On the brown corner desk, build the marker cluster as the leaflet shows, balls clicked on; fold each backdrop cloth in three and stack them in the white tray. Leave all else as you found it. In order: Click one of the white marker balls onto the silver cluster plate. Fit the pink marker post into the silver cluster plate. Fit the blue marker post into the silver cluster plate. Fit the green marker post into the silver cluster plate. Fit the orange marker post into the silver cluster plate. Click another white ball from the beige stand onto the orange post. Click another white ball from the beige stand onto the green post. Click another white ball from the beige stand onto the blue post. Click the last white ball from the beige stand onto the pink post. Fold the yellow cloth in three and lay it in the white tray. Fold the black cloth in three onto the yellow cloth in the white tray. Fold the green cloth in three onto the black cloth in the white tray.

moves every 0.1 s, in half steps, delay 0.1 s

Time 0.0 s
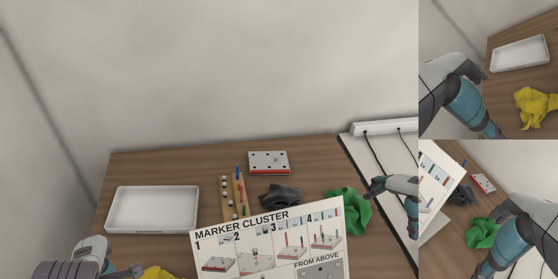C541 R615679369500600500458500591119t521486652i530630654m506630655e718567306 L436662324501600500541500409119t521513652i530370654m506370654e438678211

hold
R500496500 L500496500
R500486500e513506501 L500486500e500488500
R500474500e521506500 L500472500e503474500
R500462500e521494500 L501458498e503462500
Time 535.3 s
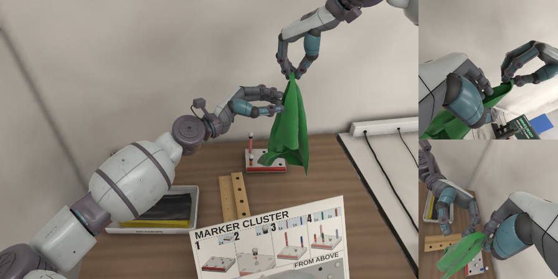C541 R551597424500600500414500552000t522551652i531569654m506567653e681559374 L540612412599500489489500401028t521466653i530418654m505418655e410628306

L518500490
L518500490
L515502490
L510502494
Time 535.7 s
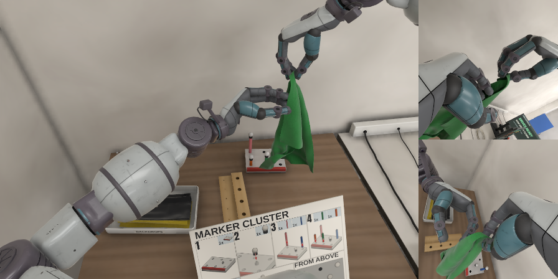C541 R551597424500600500414500552000t522551652i531569654m506567653e681559374 L544612410599500489489500401028t521466653i530418654m505418655e410626307

hold
L503500499
hold
hold
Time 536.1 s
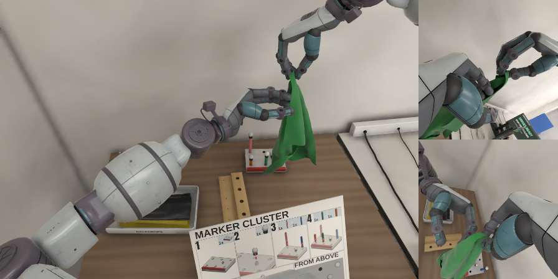C541 R551597424500600500414500552000t522551652i531569654m506567653e681559374 L546612409599500489489500401028t521466653i530418654m505418655e410626307

hold
hold
hold
L500498500
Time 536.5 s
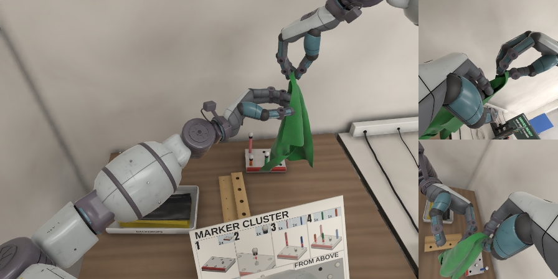C541 R551597424500600500414500552000t522551652i531569654m506567653e681559374 L546612409599500489489500401028t521466653i530418654m505418655e410626307

hold
hold
hold
hold
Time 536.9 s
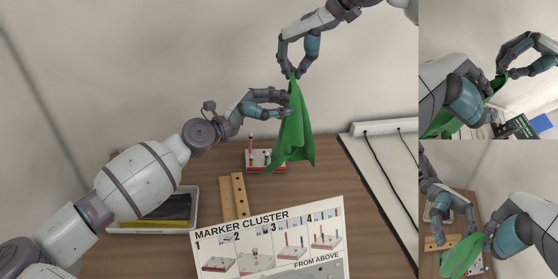C541 R551597424500600500414500552000t522551652i531569654m506567653e681559374 L546612409599500489489500401028t521466653i530418654m505418655e410625307

hold
hold
hold
hold
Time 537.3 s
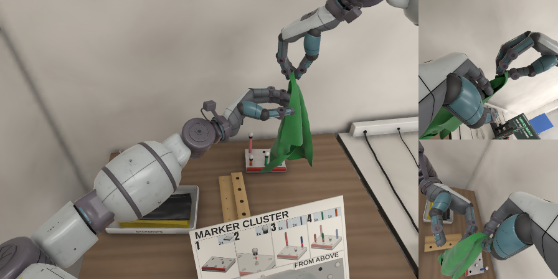C541 R551597424500600500414500552000t522551652i531569654m506567653e681559374 L546612409599500489489500401028t521466653i530418654m505418655e410625307

hold
hold
hold
hold
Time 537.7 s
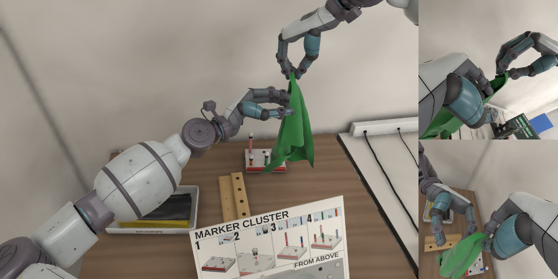C541 R551597424500600500414500552000t522551652i531569654m506567653e681559374 L546612409599500489489500401028t521466653i530418654m505418655e410625307

hold
hold
hold
hold
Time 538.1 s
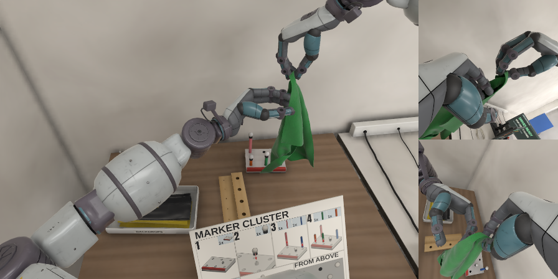C541 R551597424500600500414500552000t522551652i531569654m506567653e681559374 L546612409599500489489500401028t521466653i530418654m505418655e410625307

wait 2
L500504500
L502510501500502500500
L502518501
L502522501500502500500
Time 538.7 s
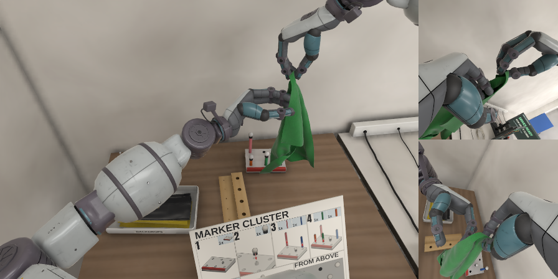C541 R551597424500600500414500552000t522551652i531569654m506567653e681559374 L546613409599500489489500401028t521466653i530418654m505418655e410627307

L502522501500504500500e511524497
L503522502e513524498
L503524502500504500500e513528498
L502524501500506500500e514530496
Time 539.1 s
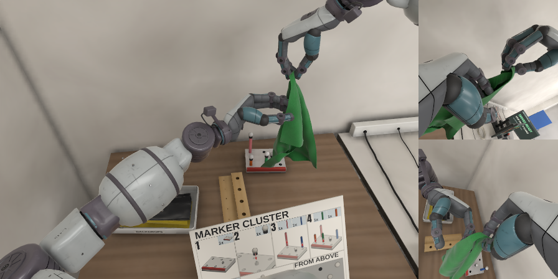C541 R551597424500600500414500552000t522551652i531569654m506567653e681559374 L546617410599500486486500401028t521466653i530418654m506418655e412631307

L499526502500508500500e515530497
L499520502501508498500e515526497
L500526500500508500500e514526499
L500524500500506500500
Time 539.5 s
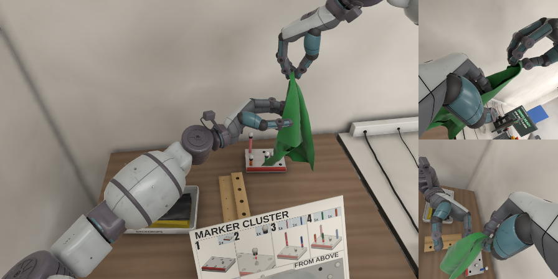C541 R551597424500600500414500552000t522551652i531569654m506567653e681559374 L546622410598500482482500402028t521466653i530418654m506418655e415637306

L499524502500506500500
L499522502500508500500
L499522502500508500500
L499522502500508500500
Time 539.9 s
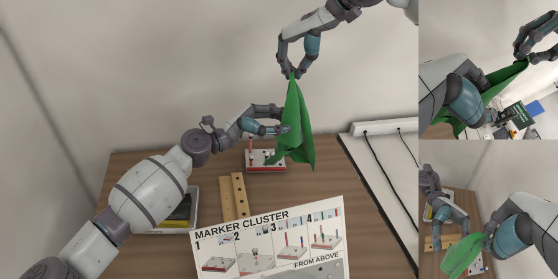C541 R551597424500600500414500552000t522551652i531569654m506567653e681559374 L546627410597500477477500403028t521466653i530418654m506418655e418642306

L499520502500506500500
L499514502500504500500
L500506500
hold
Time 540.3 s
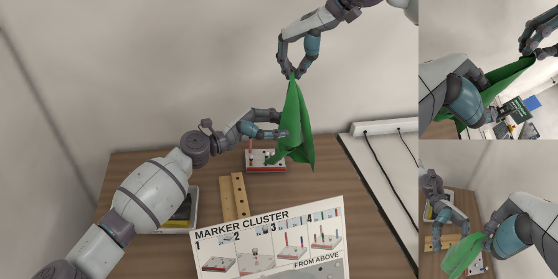C541 R551597424500600500414500552000t522551652i531569654m506567653e681559374 L546631410596500473473500404028t521466653i530418654m506418655e421646306

hold
hold
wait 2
R500496500 L499500502501502503500m500501500
R500490500 L498500503501504503500t501497500i500501500
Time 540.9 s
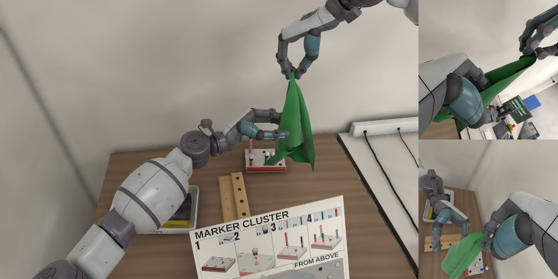C541 R551597424500600500414500552000t522551652i531569654m506567653e681559374 L546631410596500472472500404028t521466653i530418654m505418655e421646306

R500482500 L497498505501506505500t501491498i500506499m500503499
R500480500 L497500505501506505500t500498500i500502500m500502500
R500478500 L496498507502508508500t500499500i500501500
R500478500 L497500505502508508500t501495499i500503499m500503499
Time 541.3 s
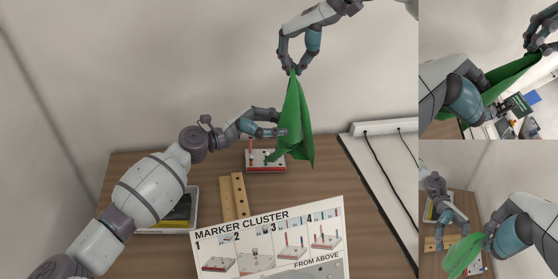C541 R551594424500600500414500552000t522551652i531569654m506567653e681558374 L545631411595503469469500405020t522461652i530421654m506420654e421644309

R500476500 L498496508502508508500t500501501i500501500m500502500
R500478500e497484498 L498500508503508506500t500500501m500501500
R500478500 L498498508505508508500t500494498i500504499m500502499
R500478500 L497498505502508508500t500499500i500501500m500502500
